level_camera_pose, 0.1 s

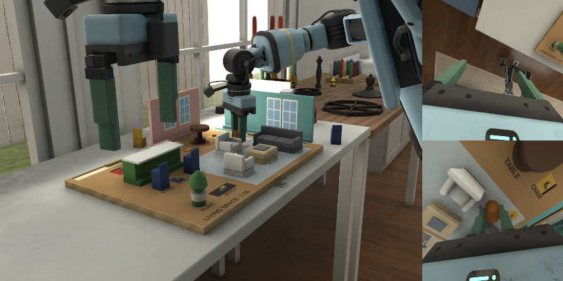R 69 345 1146, -1 100 0, -41 0 91, 27. L -82 124 468, 0 100 -1, 41 1 91, 110. Base. Camera 393, -1 30 95, 100 3 0
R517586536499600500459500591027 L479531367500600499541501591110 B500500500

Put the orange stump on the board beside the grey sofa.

R517588536499600500459500591017
